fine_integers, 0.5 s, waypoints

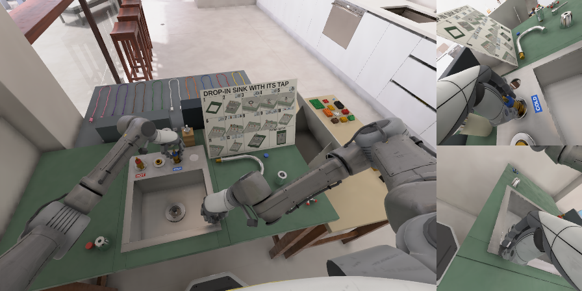R 367 -57 870, 0 0 -100, 21 98 0, 5, tips 17 40 135, 26 61 136, 7 61 135, -11 44 72. L 661 62 894, -2 -2 -100, -26 97 -1, 17, tips 16 -33 133, 26 -66 135, 7 -66 135, -11 -47 60. Base. Head -12 50. Camera 130 -17 1560, 63 -13 -77, -21 -98 0
36678,-5670,87003,3361,31202,-67,477,1682,4030,13452,2578,6129,13553,684,6125,13493,-1098,4374,7163,66114,6203,89409,4106,-30946,267,1686,1571,-3282,13336,2581,-6583,13522,700,-6594,13507,-1065,-4678,6030,0,0,0,-2098,8721

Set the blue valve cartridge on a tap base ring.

36669,-5736,86489,3375,31191,-47,866,1584,3638,13500,2512,6144,13538,685,6094,13482,-1098,4390,7183,66084,6212,89042,3975,-30969,264,191,1660,-4721,12947,2463,-5792,13296,669,-5915,13240,-1063,-4610,6065,3,7,-3,-2124,8698
